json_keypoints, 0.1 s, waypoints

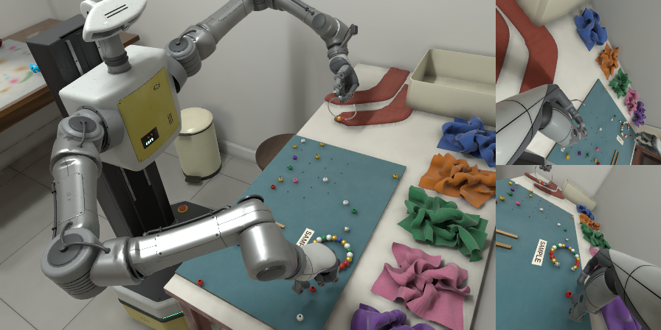R 729 -275 47, 1 1 -100, 54 84 1, 10, tips 17 32 122, 18 69 124, 7 47 80, -11 44 71. L 603 308 139, 1 -98 -17, -58 -14 80, 1, tips 17 -39 134, 17 -63 135, 7 -49 68, -11 -47 60. Camera 888 -717 786, -41 64 -65, 89 45 -11
{"right": {"points": [727.7, -276.4, 166.9, 720.5, -287.6, 46.7, 736.8, -262.4, 47.1], "thumb": [16.6, 32.0, 122.5], "index": [18.1, 69.4, 123.6], "middle": [6.7, 47.0, 79.8], "ring": [-10.7, 43.5, 71.3]}, "left": {"points": [602.3, 425.8, 160.1, 596.8, 306.1, 147.7, 609.2, 309.1, 130.8], "thumb": [16.7, -39.0, 133.8], "index": [16.9, -63.4, 135.5], "middle": [7.1, -49.1, 67.5], "ring": [-11.1, -46.9, 60.4]}}

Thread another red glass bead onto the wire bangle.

{"right": {"points": [727.4, -276.2, 154.3, 720.8, -286.7, 34.0, 736.8, -261.9, 34.6], "thumb": [16.6, 33.3, 121.7], "index": [17.6, 69.1, 123.5], "middle": [6.3, 47.6, 79.0], "ring": [-10.7, 43.5, 71.4]}, "left": {"points": [602.9, 425.6, 161.6, 597.5, 306.2, 147.0, 609.2, 309.3, 131.1], "thumb": [24.7, -54.0, 128.8], "index": [20.1, -47.6, 129.2], "middle": [7.0, -49.2, 67.5], "ring": [-11.1, -47.0, 60.4]}}
